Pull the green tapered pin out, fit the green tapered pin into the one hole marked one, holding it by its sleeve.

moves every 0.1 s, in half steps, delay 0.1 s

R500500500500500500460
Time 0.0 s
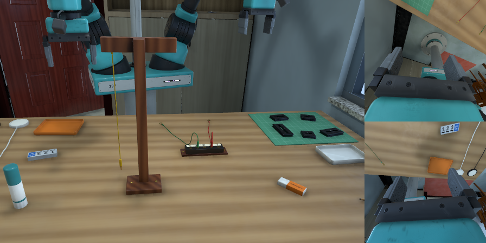C525 R428547429500600500407500463094 L564531497500600499407500462094

R508504500500500500460
R524508500500502500460
R548518498500506500460
R572528497500508500460
R590534497500508500465
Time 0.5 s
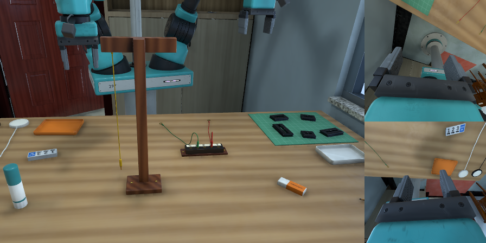C525 R438551429500600500406500466052 L564531497500600499407500462094

R596534497500508500500
R596536497500510500500
R596536497500510500500
R600538497500510498500
R596538493498510498500
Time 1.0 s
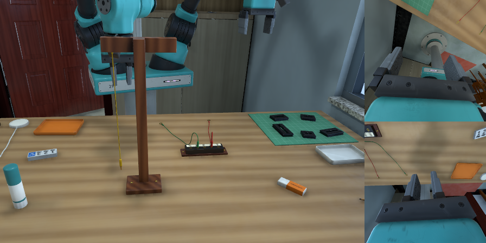C525 R465560428500600500403500475026 L564531497500600499407500462094

R596538489498510500500
R596538489500508500500
R594538485500508498500
R596538481500510498500
R594538475500510500500
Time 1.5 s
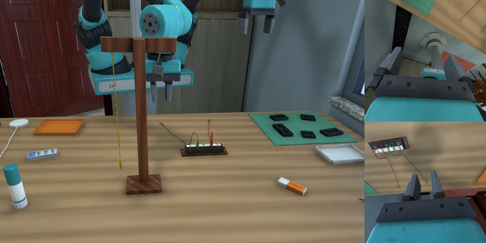C525 R492571423500600500401500484026 L564531497500600499407500462094

R590538471500508500500
R582538471500506500500
R574534471
R556526474
R538518480
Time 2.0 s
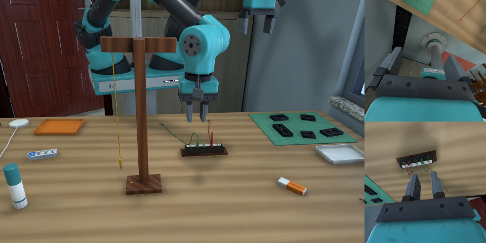C525 R513580415499600501401499489026 L564531497500600499407500462094

R522510488498500498500
R512506494
hold
hold
R500502498
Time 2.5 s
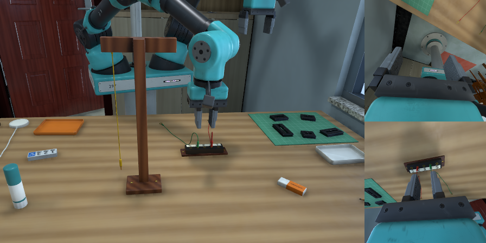C525 R516582414500600500401500489026 L564531497500600499407500462094

R494510496
R486522496
R482544494
R484562494500498500487
R492558498
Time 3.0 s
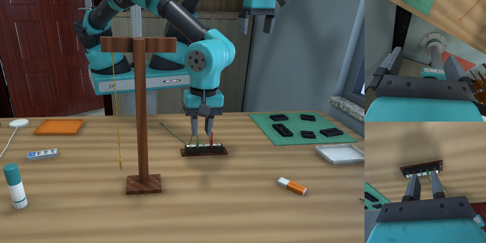C525 R513591412500600500401500488026 L564531497500600499407500462094

R498540500500500500500
R500524500
R500512500
R500504500
hold
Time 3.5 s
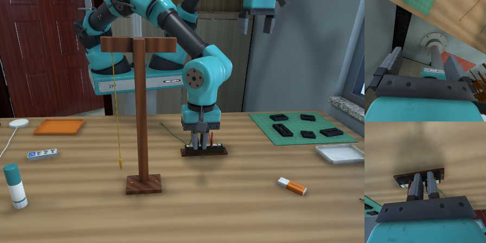C525 R512597412500600500401500488013 L564531497500600499407500462094

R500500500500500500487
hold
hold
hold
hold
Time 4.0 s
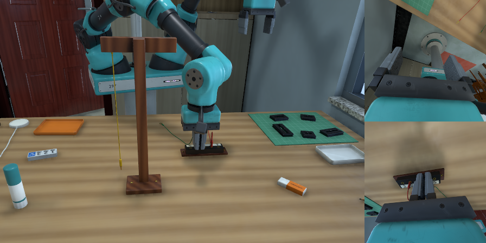C525 R512597412500600500401500488005 L564531497500600499407500462094

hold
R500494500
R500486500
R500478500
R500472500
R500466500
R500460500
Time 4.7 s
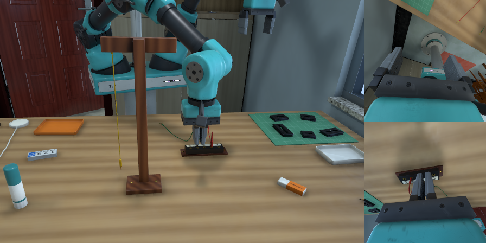C525 R512592412500600500401500488006 L564531497500600499407500462094

R500468500
R500482500
R500494500
hold
hold
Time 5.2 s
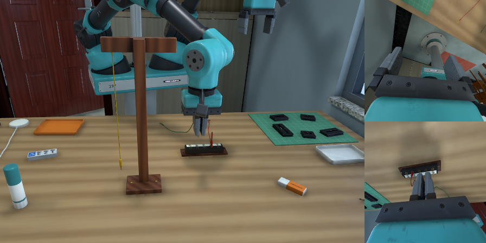C525 R512587412500600500401500488005 L564531497500600499407500462094

hold
hold
R506492500
R514484502
R532488504
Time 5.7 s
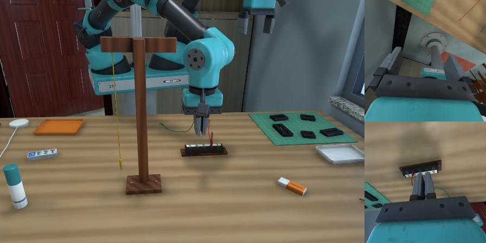C525 R514585412500600500401500488005 L564531497500600499407500462094

R550496506
R558502508
R554506508
R534524504
R516538500
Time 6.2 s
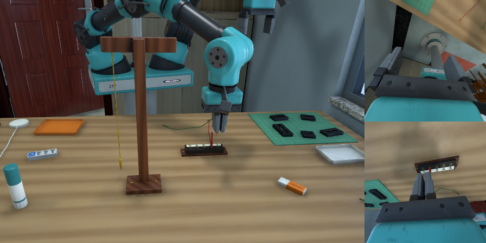C525 R527587414500600500401500488005 L564531497500600499407500462094

R506536500
R502526500
R498518500
R498508500
R500502500
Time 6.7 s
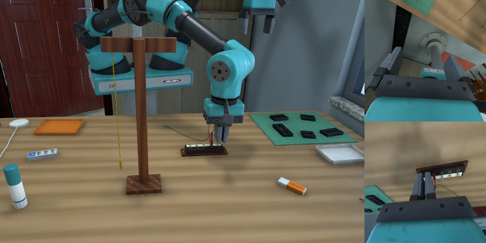C525 R527593414500600500401500488005 L564531497500600499407500462094

hold
hold
hold
R500502498
R500506498
R500510500
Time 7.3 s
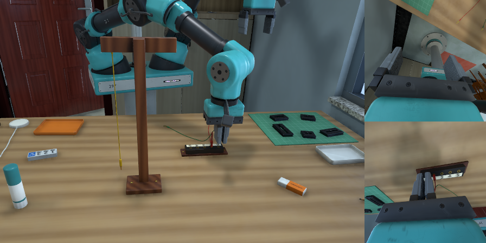C525 R527594414500600500401500488005 L564531497500600499407500462094

R500510500
R500512500
R500514500
R500516500
R500516500
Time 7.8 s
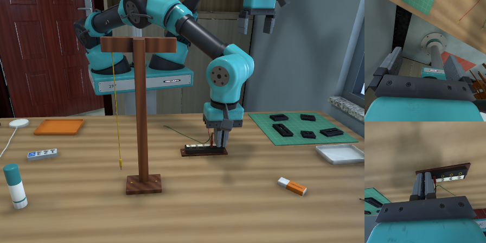C525 R527596414500600500401500488005 L564531497500600499407500462094

R500518500
R500520500
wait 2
R500508500
R500502500
R500500500
R500498500
hold
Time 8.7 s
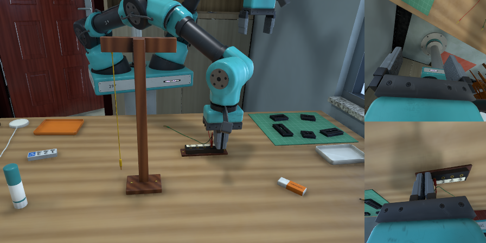C525 R527598414500600500401500488005 L564531497500600499407500462094

hold
R500498500500500500510
R502500500500500500505
hold
R500500500
R500486500
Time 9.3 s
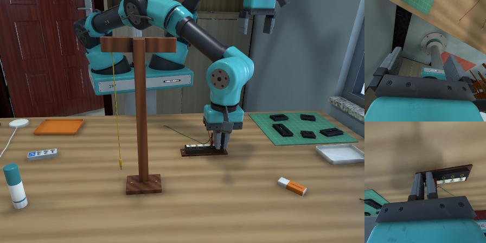C525 R528597414500600500401500488009 L564531497500600499407500462094

R500472500
R500446502
R498424506500500500540
R498408522500500500540
R496414542500500500539
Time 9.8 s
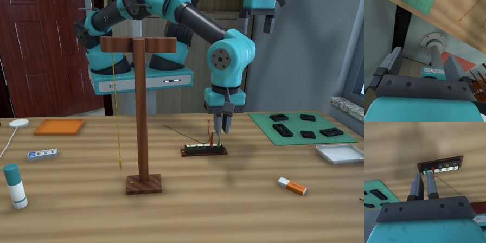C525 R527581416500600500401500488021 L564531497500600499407500462094

R494426554
R492444554
R496464538
R498480520
hold
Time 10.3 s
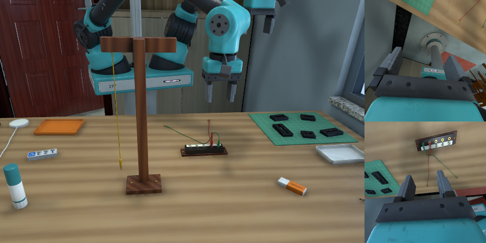C525 R526568427500600499401500488050 L564531497500600499407500462094

hold
hold
hold
hold
hold
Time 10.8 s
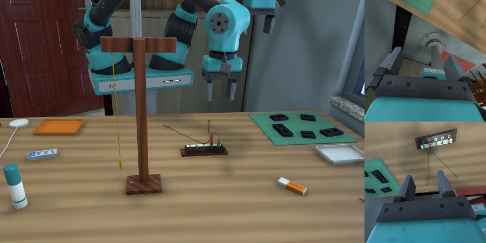C525 R526568428500600500401500488050 L564531497500600499407500462094

hold
hold
hold
hold
hold
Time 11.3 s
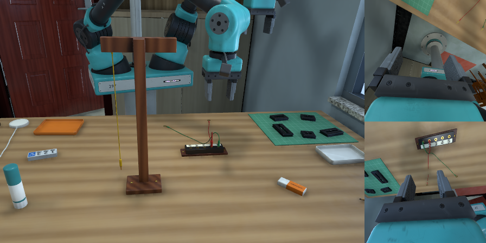C525 R526568428500600500401500488050 L564531497500600499407500462094

done
